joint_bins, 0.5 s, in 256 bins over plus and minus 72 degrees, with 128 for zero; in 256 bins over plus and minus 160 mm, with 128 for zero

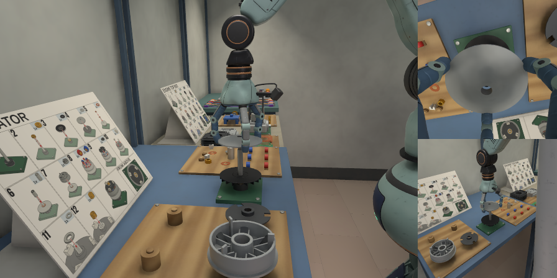R joints -19 14 116 -3 43 -43, 386 138 136, 0 0 -100, 42 91 0, 102, tips 0 -60 147, 50 29 147, -51 29 147. Torso joints 287. Base. Camera 97 789 342, 48 -83 -27, -87 -49 -4

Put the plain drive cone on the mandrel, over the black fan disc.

128 135 130 127 118 128 156 128 128 128 128 128 128 128 128 128 128 128 128 128
